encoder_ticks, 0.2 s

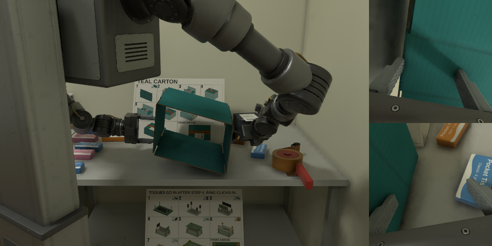R joints 47 36 -78 72 -18 1 -121, 633 -183 76, 49 60 -63, 74 -67 -6, 108. L joints 40 40 -111 88 42 17 -38, 460 105 121, 50 -87 -7, 3 -6 100, 80. Torso joints 874. Base. Camera -476 -638 517, 80 52 -30, 55 -84 -1
2586,2460,1156,2863,1839,2058,668,108,2505,2502,784,3053,2525,2241,1618,80,874,0,0,2048

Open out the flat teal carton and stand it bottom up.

2639,2514,1171,2989,1777,1989,718,110,2515,2512,793,3086,2520,2236,1632,80,874,0,0,2048
